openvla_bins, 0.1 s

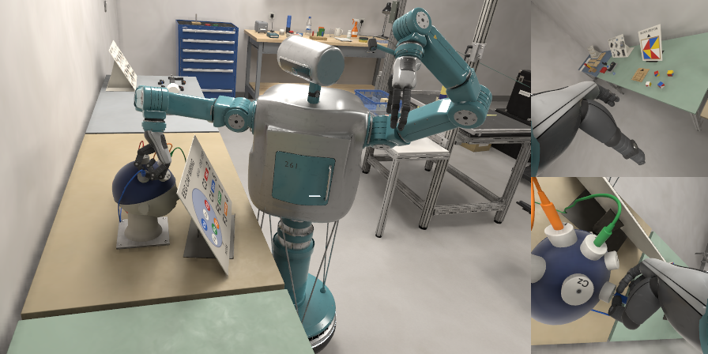R -351 -3 1168, -66 74 16, 75 66 7, 1, tips 18 35 107, 20 57 109, 7 45 63. L 306 -146 980, -8 89 45, 14 -44 89, 96, tips 15 12 123, 21 -106 124, 4 -106 125. Base. Camera 793, 8 -89 -45

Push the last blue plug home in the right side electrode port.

128 128 128 128 128 128 12 129 127 128 128 130 128 128 128 128 128 128 128 128 128 128 255 128 128 128 128 128 128 128 128 128 128 128 128
